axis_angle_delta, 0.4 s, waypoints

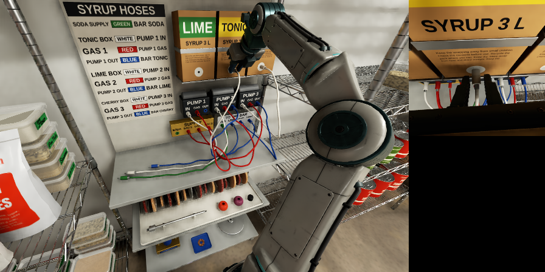R 592 -266 379, 71 -10 -70, -6 -100 7, 24. Base. Head -23 34. Camera 5 115 531, 76 -33 -56, -39 -92 0

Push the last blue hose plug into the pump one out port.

position: -3.6 2.6 2.6; rotation: 0.22 0.04 0.97 4.0
base: 0.0 0.0 0.0
